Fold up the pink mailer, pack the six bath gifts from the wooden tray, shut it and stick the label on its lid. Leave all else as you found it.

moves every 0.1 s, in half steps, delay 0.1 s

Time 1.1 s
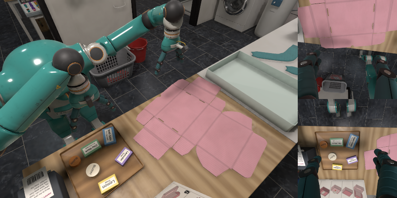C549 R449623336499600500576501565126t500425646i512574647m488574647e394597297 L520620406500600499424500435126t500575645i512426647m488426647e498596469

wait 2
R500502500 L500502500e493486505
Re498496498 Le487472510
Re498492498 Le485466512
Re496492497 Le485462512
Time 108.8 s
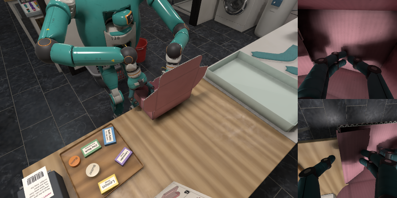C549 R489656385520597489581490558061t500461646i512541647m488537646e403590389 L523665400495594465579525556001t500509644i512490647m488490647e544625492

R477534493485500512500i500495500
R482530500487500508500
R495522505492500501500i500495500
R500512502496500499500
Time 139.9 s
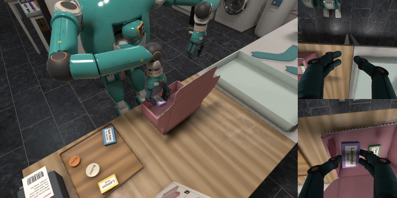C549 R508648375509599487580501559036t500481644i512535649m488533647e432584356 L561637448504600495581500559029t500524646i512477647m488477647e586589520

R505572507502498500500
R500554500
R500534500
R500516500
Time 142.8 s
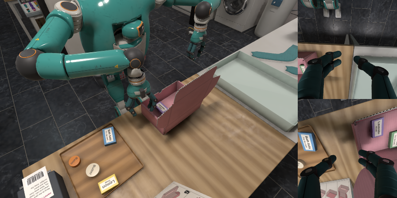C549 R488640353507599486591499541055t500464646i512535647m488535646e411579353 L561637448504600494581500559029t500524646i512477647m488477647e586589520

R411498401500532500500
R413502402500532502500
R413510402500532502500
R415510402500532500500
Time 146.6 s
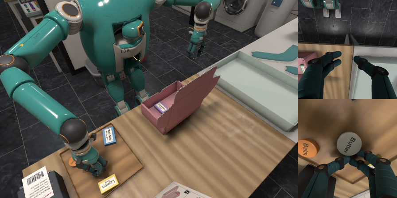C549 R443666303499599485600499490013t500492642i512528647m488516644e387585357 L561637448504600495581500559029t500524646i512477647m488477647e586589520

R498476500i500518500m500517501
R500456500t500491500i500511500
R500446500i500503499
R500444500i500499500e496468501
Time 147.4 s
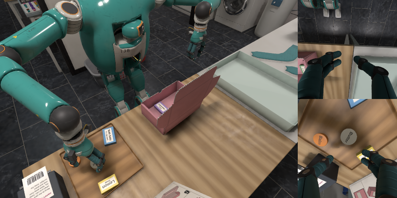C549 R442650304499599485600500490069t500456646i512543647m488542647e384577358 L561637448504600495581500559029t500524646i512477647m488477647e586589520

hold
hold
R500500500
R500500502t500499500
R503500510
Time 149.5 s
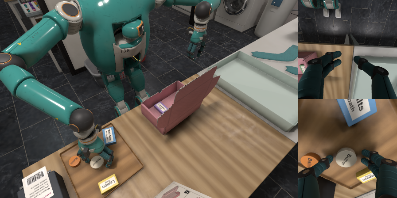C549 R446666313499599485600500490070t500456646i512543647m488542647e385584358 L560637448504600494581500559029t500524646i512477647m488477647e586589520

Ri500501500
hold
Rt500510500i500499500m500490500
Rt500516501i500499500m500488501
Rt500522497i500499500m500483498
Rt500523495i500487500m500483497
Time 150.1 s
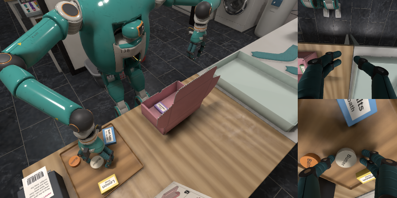C549 R446666313499599484600499490060t500463646i512543646m488536647e385584358 L560637448504600495581500559029t500524646i512477647m488477647e586589520

Rt500525492m500483496
Rt500524491m500483496
Rt500524491i500497501
Ri500500501m499478495
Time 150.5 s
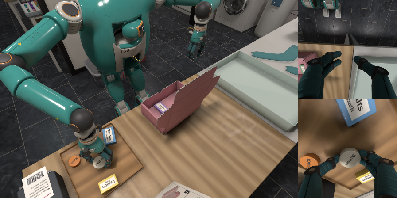C549 R446666313499599484600499490044t500475644i512536647m488536648e385584358 L561637448504600495581500559029t500524646i512477647m488477647e586589520

Ri500500501m499477495
Rm499475495
hold
hold
R502484500
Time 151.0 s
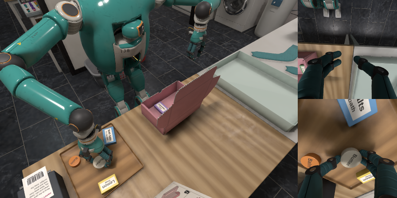C549 R445666313499599485600499490043t500477644i512538647m488538648e384584358 L560637448504600495581500559029t500524646i512477647m488477647e586589520

R502462500
R504434501e494462501
R509418507500498500500i500497500m500479496
R536416526500492500500
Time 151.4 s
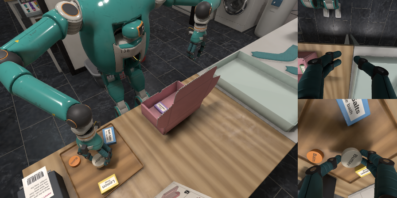C549 R446660313499599485600500490044t500478644i512539648m488539648e384580358 L561637448504600495581500559029t500524646i512477647m488477647e586589520

R567426548500484502500
R591446561500476502500t500518493i500496500
R601470568500468500500t500517493m500477496
R608486571500466500500e572506483
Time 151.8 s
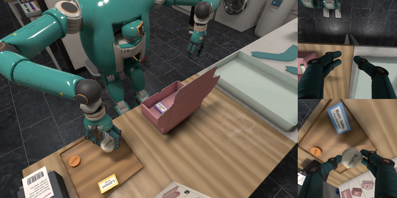C549 R457643320500599484600500499044t500479643i512540648m488540648e389575357 L560637448505600495581500559029t500524646i512477647m488477647e586589520

R612492574500466500500e585506485
R613496576500466500500e592510490
R615500576502464500500e596512496
R612506574502464500500
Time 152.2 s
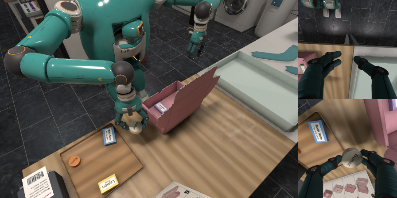C549 R484640338504599485596500528044t500480643i512540648m488540648e407577354 L561637448505600495581500559029t500524646i512477647m488477647e586589520

R612512574500466498500
R606514571500466498500
R597524564500468500500
R584556554500476500500
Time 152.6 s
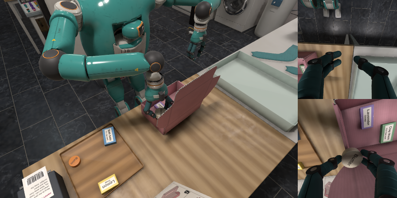C549 R509642355508599487585500553044t500480643i512540648m488540648e429581355 L561637448505600495581500559029t500524646i512477647m488477647e586589520

R566584542500486498500
R535590524e535544522
R509576507
R500556500
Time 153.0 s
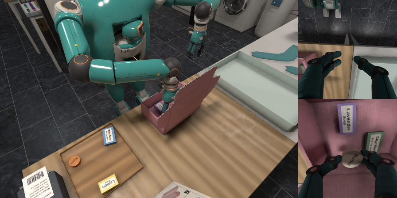C549 R524657364509599488577500563044t500480643i512540648m488540648e444590361 L561637448504600495581500559029t500524646i512477647m488477647e586589520

R498540500
R500516498
hold
R498504500
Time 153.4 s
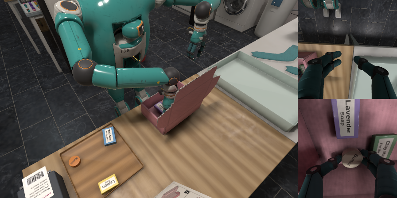C549 R524666364510599488578500563043t500480643i512540648m488540648e444594363 L560637448504600495581500559029t500524646i512477647m488477647e586589520

hold
Rt500513495i500497500m500482498
Rt500504499i500499500m500494500
Rt500499500i500501500m500501500
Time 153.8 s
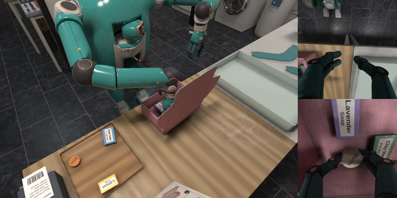C549 R524666364511599488578499563044t500479643i512540648m488540648e444594362 L560637448504600495581500559029t500524646i512477647m488477647e586589520

Rt500498500i500502500m500502500
Rt500497500i500504500m500503500
Rt500496500i500506500m500504500
R500502500t500483501i500508500m500506499
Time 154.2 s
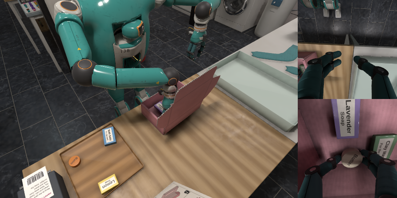C549 R523666364511599488578499563048t500477644i512540647m488543648e444594362 L560637448504600495581500559029t500524646i512477647m488477647e586589520

Ri500509499m500503499
Ri500509499m500499499
Rt500495501i500508499m500495499
Rm500494499
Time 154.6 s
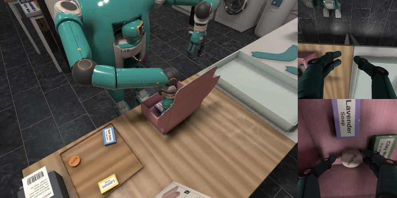C549 R523666364510599488578500563068t500461645i512547647m488546647e444594362 L560637448504600495581500559029t500524646i512477647m488477647e586589520

Rm500495500
Ri500501500m500497500
Ri500498500
Ri500496500
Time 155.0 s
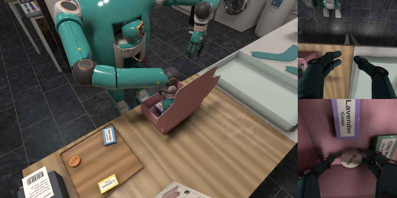C549 R523666364510599488578500563070t500460646i512552646m488541647e444594362 L560637448504600495581500559029t500524646i512477647m488477647e586589520

Ri500495500
Ri500494500
Ri500493500
R500498500i500493500
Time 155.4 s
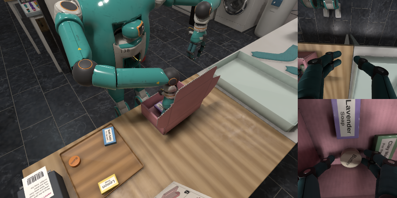C549 R523666364510599488578500563068t500460646i512548646m488541647e444594362 L561637448504600495581500559029t500524646i512477647m488477647e586589520

R500480500
R498460500
R496438499
R489424495500502500500
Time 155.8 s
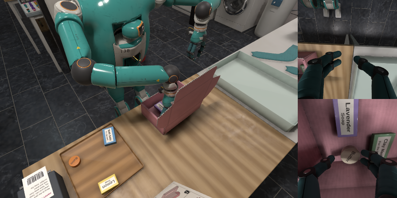C549 R523662364510599488578500563064t500460646i512541646m488540647e443592362 L561637448504600495581500559029t500524646i512477647m488477647e586589520

R461418479500508500500
R429426465500516502500e434452470
R407448453500526502500e416460471
R399474449502532502500
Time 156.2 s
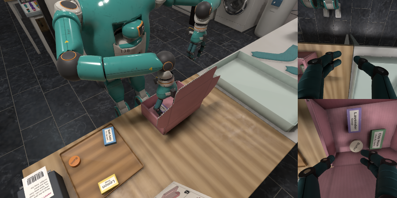C549 R515644360510599487582500558064t500460646i512540646m488540647e435582357 L561637448504600495581500559029t500524646i512477647m488477647e586589520

R390486442502536502500
R383490440500538500500
R381494441500538500500
R379496439500538502500e394478508
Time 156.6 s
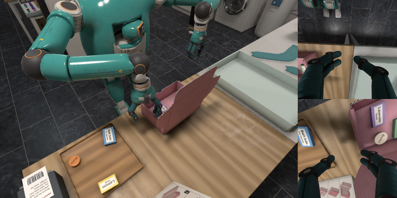C549 R491640347506599485594499534064t500460646i512540646m488540647e412578353 L561637448504600494581500559029t500524646i512477647m488477647e586589520

R381500439500536502500e403476515
R385502440500536502500e410480520
R388506442500536502500e418482525
R388508442500538500500e425482528
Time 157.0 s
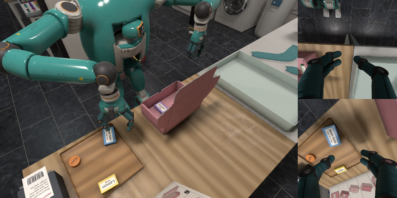C549 R464640334501599484600500506064t500460646i512540646m488540647e389574356 L560637448504600494581500559029t500524646i512477647m488477647e586589520

R387510440500538500500e431482529
R390516444500536502500
R403518448500530500500
R417520454500524500500
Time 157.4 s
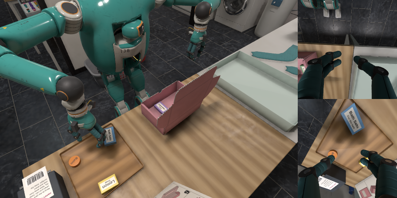C549 R442642323497599485598500481064t500460646i512540646m488540647e374570363 L560637448504600495581500559029t500524646i512477647m488477647e586589520

R437526468500516500500
R455526478500510500500
R478516489
R494506497
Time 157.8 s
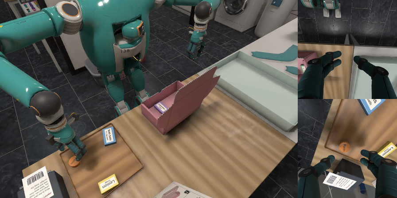C549 R424648313495599486594500465064t500460646i512540646m488540647e369570366 L560637448504600495581500559029t500524646i512477647m488477647e586589520

hold
hold
R498526498
R496554499t500504500i500497500m500497500
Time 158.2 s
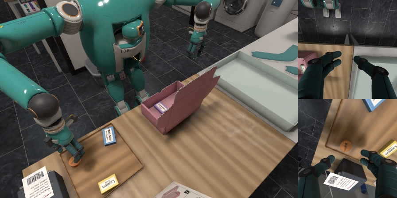C549 R423649313495599485593500465064t500460646i512540646m488540647e368570366 L561637448504600495581500559029t500524646i512477647m488477647e586589520

R496570501t500501500i500498500m500498500
R498566500t500504499i500496500m500497500
R498552500t500499500i500499500m500499500
R500534500
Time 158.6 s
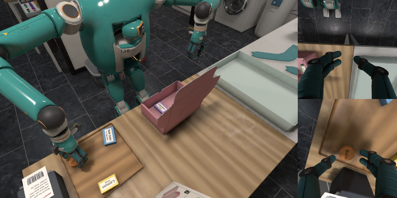C549 R422663313495599486594500465058t500462645i512538646m488538647e370576365 L560637448504600495581500559029t500524646i512477647m488477647e586589520

R500516500
hold
Ri500501501
Ri500502501
R500502500t500510500i500500501m500492500
Rt500512502m500491502
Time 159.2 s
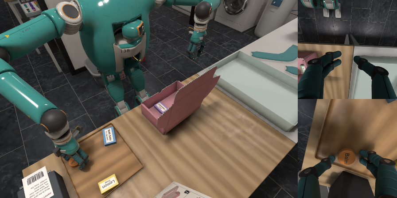C549 R422666313495599485594499465060t500461646i512537646m488538647e371578364 L561637448504600495581500559029t500524646i512477647m488477647e586589520

Rt500522496i500499500m500483497
Rt500522495i500490501m500483496
Rt500524492i500489501m500483496
Rt500523491m500484496
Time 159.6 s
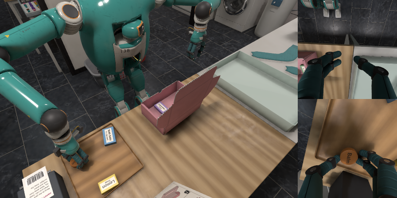C549 R422666313495599485594500465040t500475646i512537647m488528647e371578364 L560637448504600495581500559029t500524646i512477647m488477647e586589520

Rt500523490i500494500m500482495
Rt500522490i500495500m500480494
Rm500479494
Rt500520491m500478494
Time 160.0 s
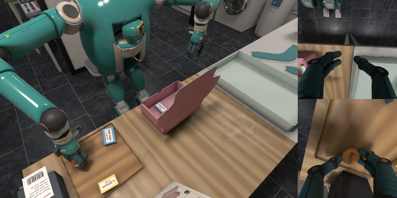C549 R422666313496599485594499465035t500481644i512535648m488532647e370578364 L560637448504600495581500559029t500524646i512477647m488477647e586589520

hold
hold
R498484500
R498462500e496476502
R504434501e495464505
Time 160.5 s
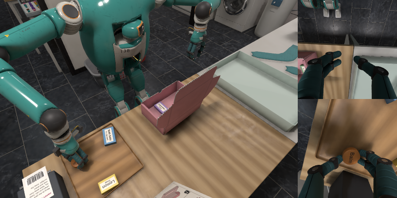C549 R422665313495599486594500465035t500482644i512535648m488532647e370577364 L560637448504600495581500559029t500524646i512477647m488477647e586589520

R511418507500496502500
R541416523500490502500
R574426539500484500500
R597450548500474500500
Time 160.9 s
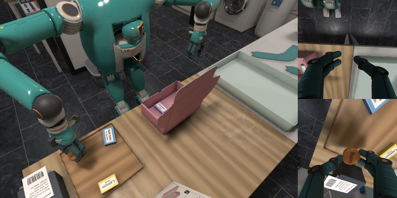C549 R426648315495599485595500468035t500482644i512536648m488532647e369570365 L560637448505600494581500559029t500524646i512477647m488477647e586589520

R606474553500466502500
R614486558500462500500e563514470
R621490563500462500500e575514468
R623494563500462500500e585518471
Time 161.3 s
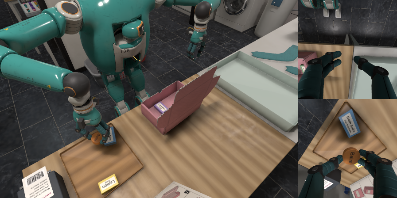C549 R450640327499599484600500492035t500482644i512536648m488532647e380572360 L561637448504600495581500559029t500524646i512477647m488477647e586589520

R623498563502462500500e593522474
R623500561502462500500e598520481
R623506563500462500500e605522486
R623502561500462498500e608516496
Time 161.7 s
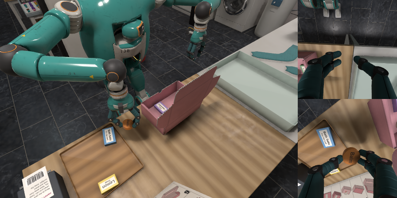C549 R477640341503599485598500521035t500482644i512536648m488532647e401576354 L560637448504600495581500559029t500524646i512477647m488477647e586589520

R623510563502462498500e611518504
R619512559500462498500
R610520556500464498500
R599538550500470498500
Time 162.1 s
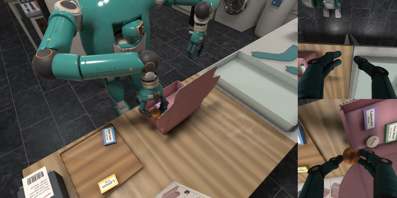C549 R505642354507599487588500548035t500482644i512536648m488532647e425580355 L561637448505600495581500559029t500524646i512477647m488477647e586589520

R584560544500480498500
R552572528500488498500
R522572511
R506556501500498498500
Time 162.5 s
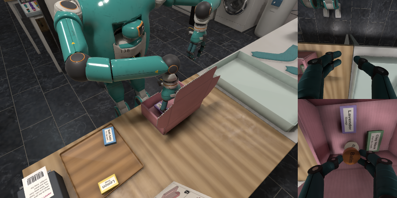C549 R523653364510599488578500563035t500482644i512536648m488532647e442588361 L561637448504600495581500559029t500524646i512477647m488477647e586589520

R500536500
R500516500500500500500
R500506500
hold
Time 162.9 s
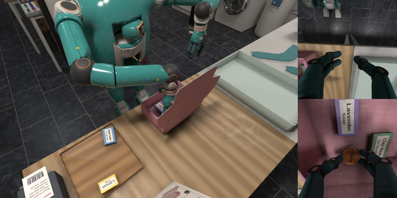C549 R524662364510599488577500563035t500482644i512536648m488532647e443592362 L560637448504600494581500559029t500524646i512477647m488477647e586589520

hold
Rt500515494i500495500m500483496
Rt500505498i500498500m500494499
Rt500499500i500501500m500501500
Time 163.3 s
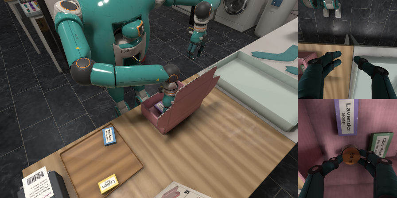C549 R524662364510599488577499563035t500482644i512536649m488533647e443593362 L560637448504600495581500559029t500524646i512477647m488477647e586589520

Rt500498500i500502500m500502500
Rt500497500i500503500m500503500
Rt500496500i500505500m500504500
Rt500484501i500506499m500507500
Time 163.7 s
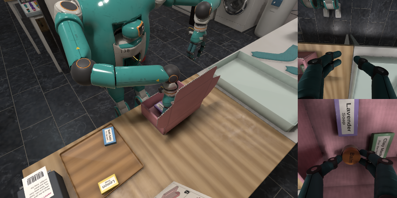C549 R523662364510599488577500563041t500479644i512538649m488535647e443593362 L561637448504600495581500559029t500524646i512477647m488477647e586589520

Ri500502498m500504499
Ri500497498m500500499
Ri500494499m500496500
R500496500
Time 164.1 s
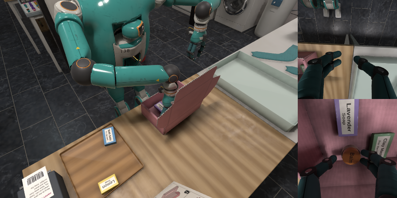C549 R523662364510599488577500563058t500465645i512541647m488539647e443593362 L560637448504600495581500559029t500524646i512477647m488477647e586589520

R500482500m500498500e499482496
R498462498
R489440493
R474426487
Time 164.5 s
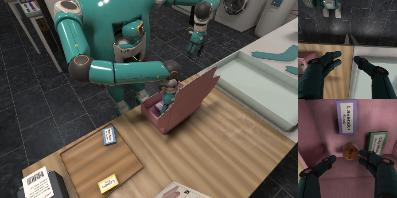C549 R523656364510599488577500563055t500464645i512536647m488536647e443589361 L561637448504600495581500559029t500524646i512477647m488477647e586589520

R446428475500502500500
R418446460500504500500
R397464451500506502500
R386478446500506502500e389474480
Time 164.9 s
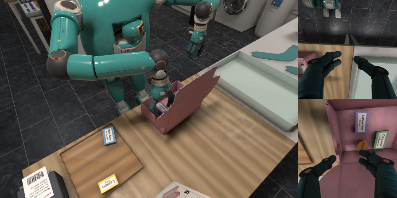C549 R509642357510599488579499562055t500464645i512536647m488536647e431582356 L561637448504600494581500559029t500524646i512477647m488477647e586589520

R386488442500506502500t500499501
R395494435500508500500
R406500425500508500500
R415504416500506502500
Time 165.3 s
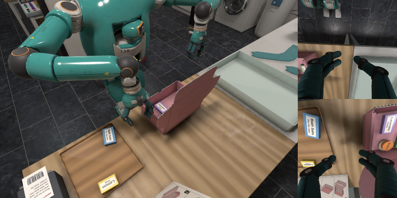C549 R485640343510599487582499557056t500463646i512536647m488536647e406577354 L560637448504600494581500559029t500524646i512477647m488477647e586589520

R426508409500506502500
R433512402500506500500
R442516393500506500500e480500505
R449520386500506500500e500504500
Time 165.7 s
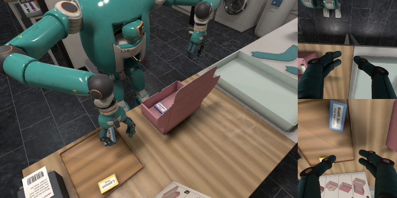C549 R468642322509599487585499553057t500463646i512536647m488536647e393577355 L560637448504600494581500559029t500524646i512477647m488477647e586589520

R462522390498506500500
R469526399498506500500
R479520418498504500500
R488516437
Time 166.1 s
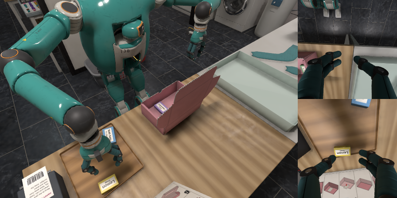C549 R459647299508599487587499550057t500463646i512536647m488536647e396579355 L560637448504600495581500559029t500524646i512477647m488477647e586589520

R496508466498502500500
hold
hold
hold
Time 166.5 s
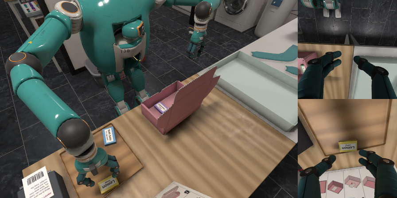C549 R458648293508599487587500549057t500463646i512536647m488536647e401582354 L561637448504600495581500559029t500524646i512477647m488477647e586589520

R502528498t500496500i500504500m500504500
R501556496t500489500i500511500m500511500
R501570496
R500566498
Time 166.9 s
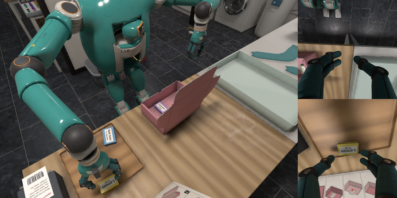C549 R458656292507599487587500549068t500457646i512542647m488542647e402585354 L561637448504600495581500559029t500524646i512477647m488477647e586589520

R500552500
R500532500
R500516500
hold
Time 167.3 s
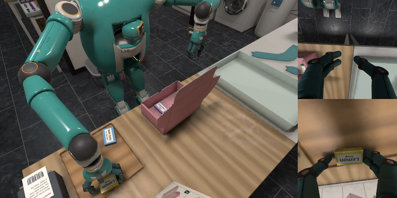C549 R458666292508599486587500549078t500452646i512547647m488547647e405591355 L560637448504600495581500559029t500524646i512477647m488477647e586589520

hold
Rt500511500m500491500
Rt500519501m500486501
Rt500522499m500483499
Rt500524495i500487500m500483498
